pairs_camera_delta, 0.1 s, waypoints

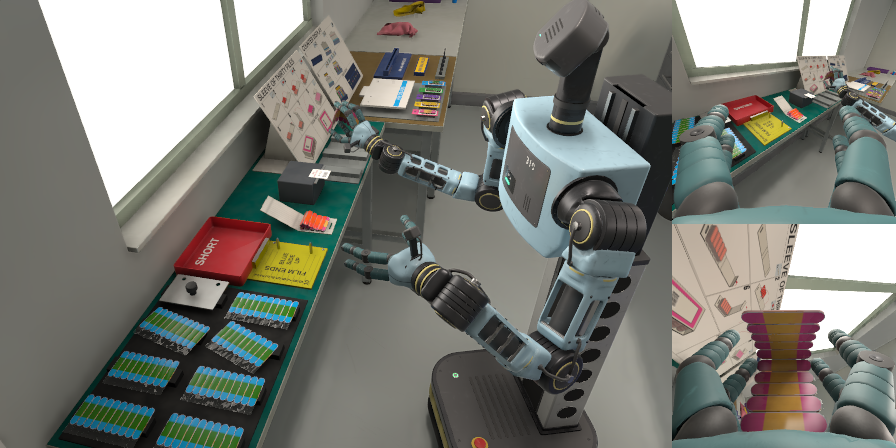R 10 -331 1594, -69 -64 34, 16 -60 -78, 92, tips 19 -54 131, 19 54 131, -19 39 132, -19 -39 132. L 81 34 973, -50 -40 76, 85 -39 35, 112, tips 19 66 131, 19 -66 131, -19 -66 131, -19 66 131. Base. Camera 1675, -3 -80 -60

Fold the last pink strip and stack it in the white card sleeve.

R: position x=+0 y=+0 z=-2 rotation rx=-18.9 ry=-18.3 rz=+10.4 grip=-1 thumb thumb_x=+0 thumb_y=+0 thumb_z=+0 index index_x=+0 index_y=+0 index_z=+0 middle middle_x=+0 middle_y=-5 middle_z=+0 ring ring_x=+0 ring_y=+5 ring_z=+0 | L: position x=+1 y=+0 z=+0 rotation rx=+0.0 ry=+0.0 rz=+0.1 | base forward=+0 left=+1 turn_left=+0.0
